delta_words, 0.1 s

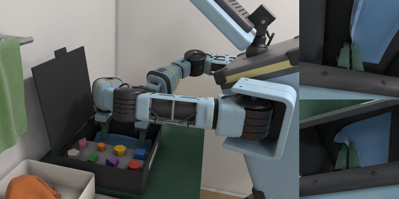R 6 602 937, 0 100 -1, -22 -1 -97, 2. L -156 604 976, -1 100 -1, -22 -1 -98, 2. Base. Camera 629, 2 40 92, 100 -6 0

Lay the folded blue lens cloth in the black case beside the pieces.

R up 1 away 2 open 14 L right 1 up 1 away 2 tipaway 0 open 13 B500500500
